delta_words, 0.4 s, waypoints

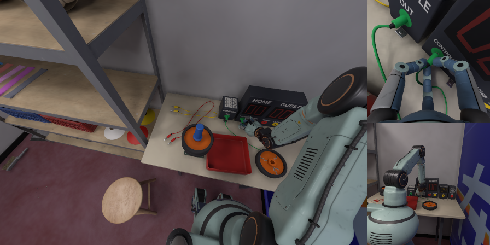R 391 689 408, -9 66 74, 99 -3 15, 10, tips 0 -12 147, 15 9 144, -9 1 147. Base. Camera 1506, 0 86 52, 100 0 0

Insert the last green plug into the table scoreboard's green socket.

R right 4 away 19 tipaway 0 close 9t500513493i492495497m517495490 B500500500
